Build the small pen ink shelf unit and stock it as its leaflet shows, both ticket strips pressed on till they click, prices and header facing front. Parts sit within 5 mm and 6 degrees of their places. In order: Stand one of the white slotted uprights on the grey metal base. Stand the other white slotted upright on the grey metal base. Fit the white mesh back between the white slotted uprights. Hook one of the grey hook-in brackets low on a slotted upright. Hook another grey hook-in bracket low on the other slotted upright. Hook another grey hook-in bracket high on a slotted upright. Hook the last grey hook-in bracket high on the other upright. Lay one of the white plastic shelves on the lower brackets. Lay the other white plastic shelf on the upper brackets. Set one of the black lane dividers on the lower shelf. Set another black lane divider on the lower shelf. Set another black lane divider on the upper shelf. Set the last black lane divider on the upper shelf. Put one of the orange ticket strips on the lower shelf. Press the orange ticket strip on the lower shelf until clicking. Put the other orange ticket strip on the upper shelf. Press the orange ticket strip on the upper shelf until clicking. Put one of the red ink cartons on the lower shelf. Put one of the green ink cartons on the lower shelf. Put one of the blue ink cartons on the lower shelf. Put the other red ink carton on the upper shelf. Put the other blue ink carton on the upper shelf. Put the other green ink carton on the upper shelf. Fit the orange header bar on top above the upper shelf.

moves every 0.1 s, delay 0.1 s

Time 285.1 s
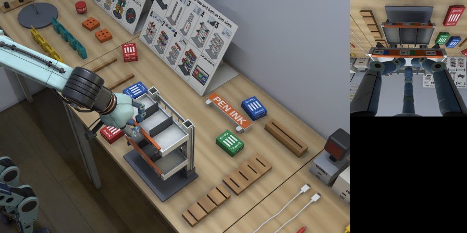C552 R472729420537588528479478595014t500484646i513507645m487507646e370676439

R504501502510500489500t500513493i483490489m516491489
R506505505506500494500t500502500i498499499m503498499
R506507505t500505498i493496496m507496496
Rt500495503i504503503m496503503
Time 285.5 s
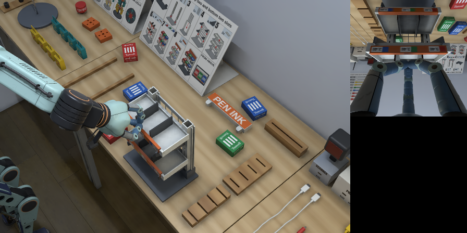C552 R474729420551575543474466590000t500490644i507503643m494503643e366673436

R501502501i505504504m494504504
R500500500500501499500
R500500500t500498501m496503502
R500500500500500500500
